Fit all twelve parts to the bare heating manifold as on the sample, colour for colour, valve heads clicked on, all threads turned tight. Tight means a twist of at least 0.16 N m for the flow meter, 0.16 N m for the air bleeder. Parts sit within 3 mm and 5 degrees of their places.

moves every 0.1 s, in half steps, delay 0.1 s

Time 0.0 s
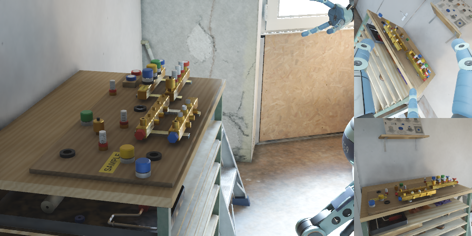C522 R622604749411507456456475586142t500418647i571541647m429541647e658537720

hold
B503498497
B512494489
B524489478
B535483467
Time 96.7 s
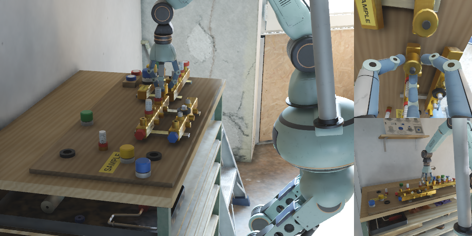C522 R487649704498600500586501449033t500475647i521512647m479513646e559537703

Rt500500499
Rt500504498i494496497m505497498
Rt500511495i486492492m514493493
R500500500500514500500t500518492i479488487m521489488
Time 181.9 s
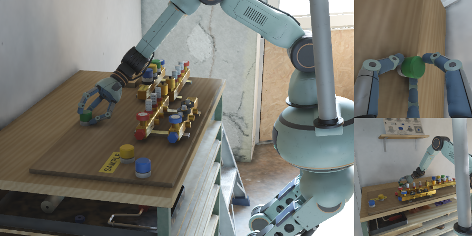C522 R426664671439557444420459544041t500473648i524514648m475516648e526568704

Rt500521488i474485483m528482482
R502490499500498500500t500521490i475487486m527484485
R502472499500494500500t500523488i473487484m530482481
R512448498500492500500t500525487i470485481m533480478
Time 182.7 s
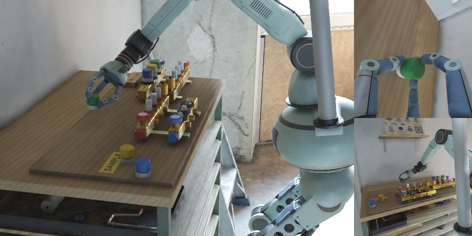C522 R434647669444556439417458537037t500474645i522512645m476515646e533558705

R595456477500486500500
R599466477500488500500
R599474477500486500500
R601476476499486498500i466484478
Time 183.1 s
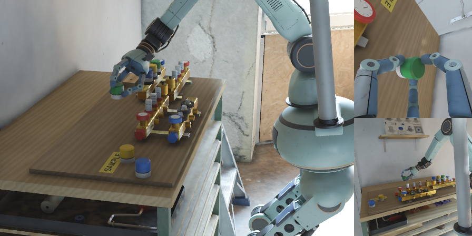C522 R455638664450556434414458529037t500474645i522512645m476515646e547545704

R599478477499486498500
R601482476502486499500
R604486476502486499500
R604494476499486498500
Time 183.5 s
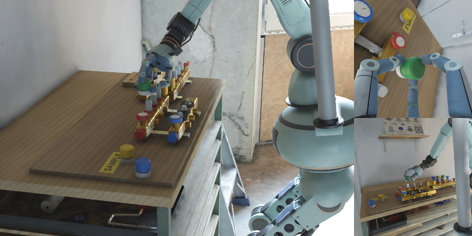C522 R477634659456557430412458521037t500474645i522512645m475515646e561536703

R601506476499486498500
R589526480499486498500
R571550483500486500500
R544558489500488500500
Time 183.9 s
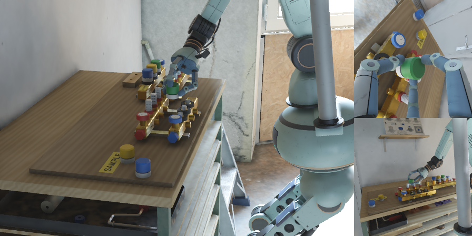C522 R498637655463556426410458513037t500474645i522512645m475515646e571531702

R520550495499488498500t500527486i466484478m535476474
R506534499
hold
hold
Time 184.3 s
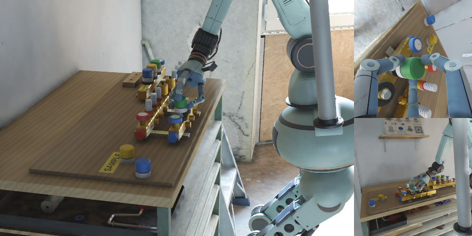C522 R502647654468556424409458507037t500474645i522513645m475514646e563535702

hold
R499500498499500503500
R498502497497500504500
R499504498497500502500
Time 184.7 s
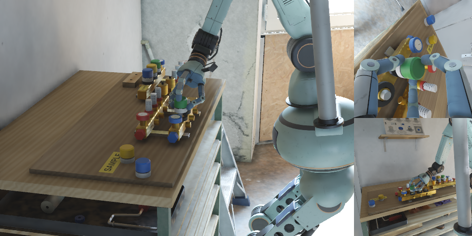C522 R502647653468556423410457507037t500474645i521513645m475514646e563535702

R500504500i467485479
R500512500497500502500
R500522500492500502500
R499526503487500505500
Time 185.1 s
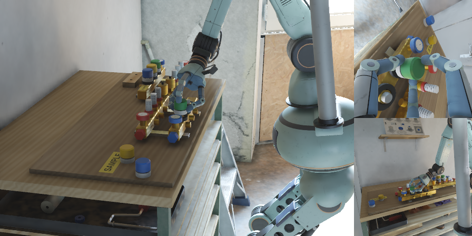C522 R502649653467553422410456508037t500475645i522513645m475515646e560536703

R499526503485500506500
R500526500485500506500i467480477m535478476
R498528501487500505500
R496524500492500502500
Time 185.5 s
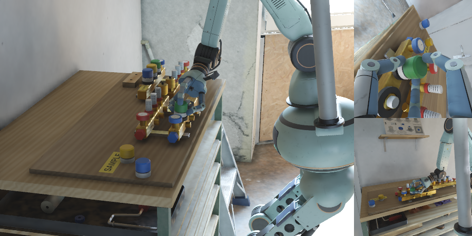C522 R502652653465540416413453514037t500477644i526512646m481520644e549544706

Ri463481475
R496508497508500498500
R495498498516500496500
R495494498514500497500
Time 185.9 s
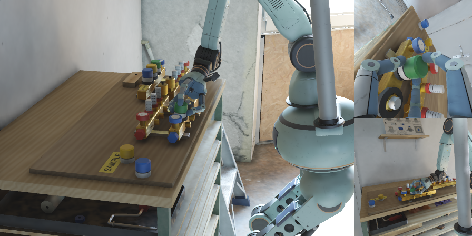C522 R502652653465543416412454513037t500477644i526512646m480520644e549543705

R496494500508500498500
R497494499504500500500t500526486i465483477m532476477
hold
hold
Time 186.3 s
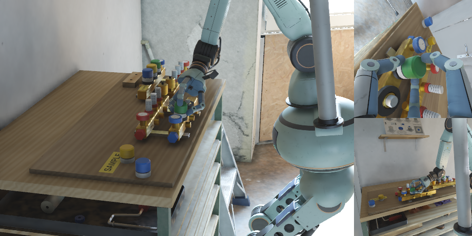C522 R502651653466548419411455510037t500475645i524511645m479517645e554540704

hold
R500500500500500500500
Ri466483478m533478476
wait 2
R500498500t500517492i478488489m522486488
R497498499500498500500t500503499i496498499m504497499
R497498499500496500500t500498500i501501500m499501500
R499498498501496502500t500497500i503502500m497502500
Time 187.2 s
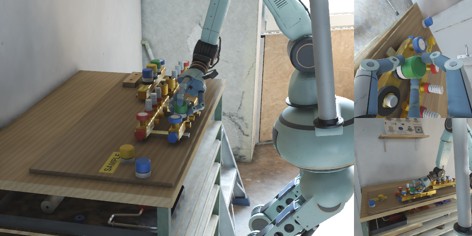C522 R502651653467548419411455510038t500474645i525511646m478517645e554540704

Rt500498500i503502500
R500496500500498500500
R501484506t500499500
R504466511t500497500i503502500m498501500
